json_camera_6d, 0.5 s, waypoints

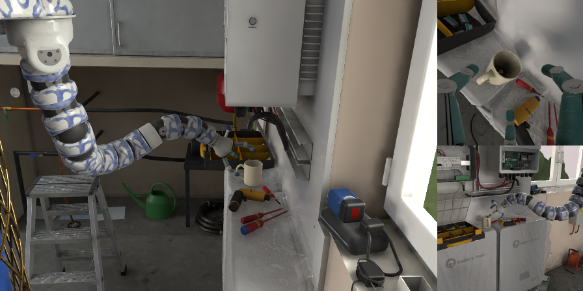R 97 62 1714, 72 53 45, 38 25 -89, 119, tips 0 -67 147, 58 34 146, -58 34 146. Camera 800, 2 -93 -36
{"arm": {"position": [0.097, 0.062, 1.714], "rotation": [0.581, -0.814, 0.017, 0.375, 0.249, -0.893], "gripper": 0.119, "thumb": [0.000, -0.067, 0.147], "index": [0.058, 0.034, 0.146], "middle": [-0.058, 0.034, 0.146]}}

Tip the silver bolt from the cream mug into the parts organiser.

{"arm": {"position": [0.151, 0.122, 1.759], "rotation": [0.615, -0.788, -0.032, 0.293, 0.266, -0.919], "gripper": 0.119, "thumb": [0.000, -0.067, 0.146], "index": [0.059, 0.034, 0.146], "middle": [-0.059, 0.034, 0.146]}}
